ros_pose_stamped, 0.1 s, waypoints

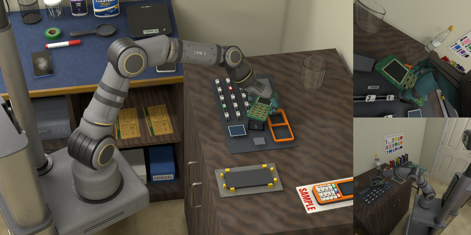R 593 -68 62, 9 6 -99, 56 -83 0, 54, tips 13 6 105, 17 72 105, 3 72 105. Base. Camera -300 -1044 1305, 37 61 -70, 85 -53 -1
pose: {position: {x: 0.5929, y: -0.0677, z: 0.0621}, orientation: {x: -0.955, y: -0.292, z: -0.052, w: 0.015}}
gripper: {position: 0.0535}
thumb: {thumb_x: 0.0126, thumb_y: 0.0058, thumb_z: 0.1047}
index: {index_x: 0.0169, index_y: 0.0717, index_z: 0.1052}
middle: {middle_x: 0.0028, middle_y: 0.0722, middle_z: 0.1050}
base: {forward: 0.0000, left: 0.0000, turn_left: 0.000}

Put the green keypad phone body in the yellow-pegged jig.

pose: {position: {x: 0.5694, y: -0.0893, z: 0.0622}, orientation: {x: -0.971, y: -0.233, z: -0.050, w: 0.014}}
gripper: {position: 0.0400}
thumb: {thumb_x: 0.0155, thumb_y: 0.0464, thumb_z: 0.0937}
index: {index_x: 0.0167, index_y: 0.0447, index_z: 0.0993}
middle: {middle_x: 0.0034, middle_y: 0.0573, middle_z: 0.1020}
base: {forward: 0.0006, left: 0.0003, turn_left: 0.000}
